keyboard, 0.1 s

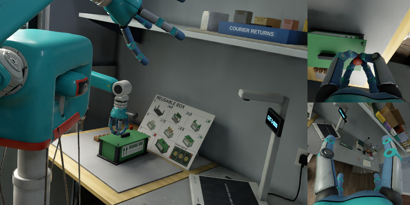R 21 35 709, 81 43 40, 42 4 -91, 126, tips 0 -73 123, 72 0 123, 0 72 123, -72 0 123. L -100 568 1521, 0 100 1, 24 0 -97, 12, tips 0 10 122, 14 0 122, 0 -15 123, -12 0 123. Base. Camera 730, 3 26 97, 99 -12 0

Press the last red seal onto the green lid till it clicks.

L> d4 s7 e2 x12
